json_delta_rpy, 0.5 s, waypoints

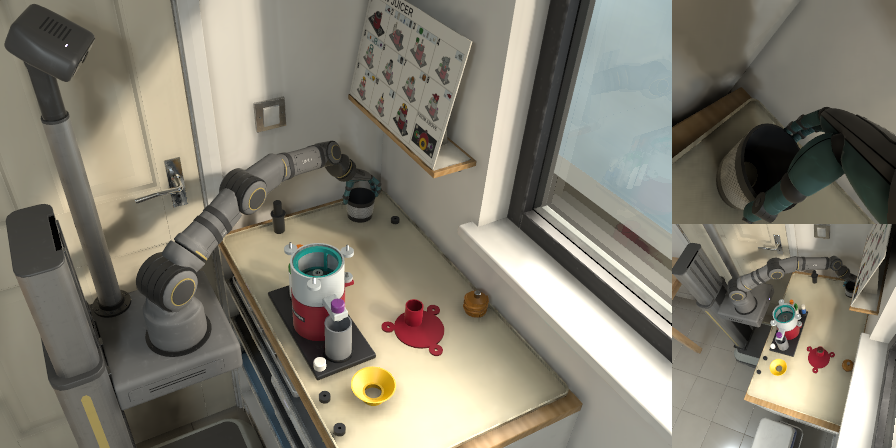R 667 255 71, 4 0 -100, 100 1 4, 81, tips 13 -10 103, 18 85 105, 3 84 105. Base. Camera -61 -1083 1177, 34 71 -62, 90 -44 0

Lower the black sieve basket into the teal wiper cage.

{"arm": {"position": {"x": -19.1, "y": -26.1, "z": 53.5}, "rotation": {"roll": -0.1, "pitch": 0.1, "yaw": -1.0}, "grip": 0.81, "thumb": {"thumb_x": 0.0, "thumb_y": 22.0, "thumb_z": 4.0}, "index": {"index_x": -1.0, "index_y": -15.0, "index_z": 3.0}, "middle": {"middle_x": 0.7, "middle_y": -7.1, "middle_z": 0.6}}, "base": {"forward": 0.0, "left": 0.2, "turn_left": 0.0}}
